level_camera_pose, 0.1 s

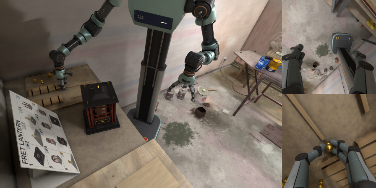R -473 788 887, 0 100 -6, 1 -6 -100, 9, tips 0 -16 146, 12 11 147, -12 10 147. L 311 614 710, 0 100 0, -93 0 37, 126, tips 0 75 145, 12 -74 147, -12 -74 147. Base. Camera 1669, 7 67 74, 99 -11 0
R382697472500600494501494400009t500500500i500500500m500500500 L578653428500600500407500537126t500500500i500500500m500500500 B500500500

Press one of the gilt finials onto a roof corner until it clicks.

R382697472500600494501494400007m500495500
